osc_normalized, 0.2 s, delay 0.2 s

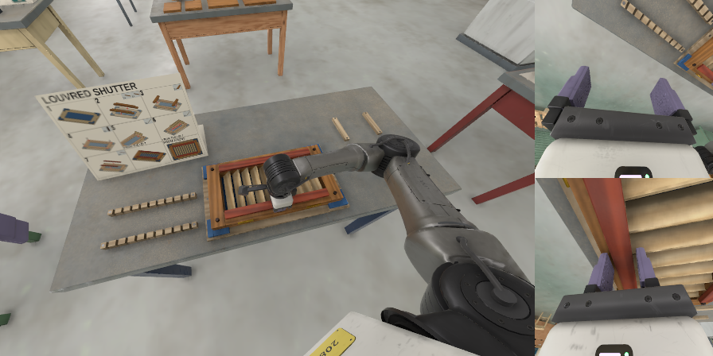R 384 -185 51, 0 0 -100, 94 -34 0, 37. L 501 323 290, 0 0 -100, 0 -100 0, 94. Base. Head -33 60. Camera 216 -36 589, 42 -27 -87, -55 -84 0

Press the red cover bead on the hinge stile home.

[0.000, 0.000, 0.000, 0.000, 0.000, 0.000, 0.63, 0.000, 0.000, 0.000, 0.000, 0.000, 0.000, -1.00, 0.000, 0.000, 0.000, 0.000, 0.000]
